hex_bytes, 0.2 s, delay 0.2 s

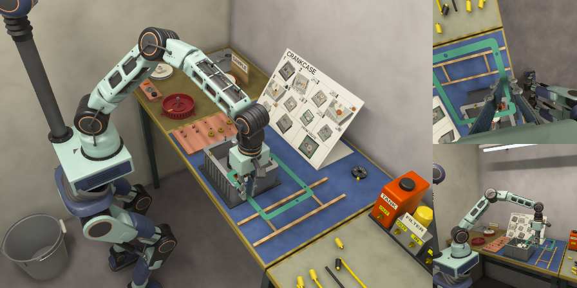R 91 892 714, 1 100 -1, -85 0 -53, 15. Base. Camera 1061, 0 70 72, 100 0 0

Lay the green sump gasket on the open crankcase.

5D97E97CC7FE7F2817F02800800800
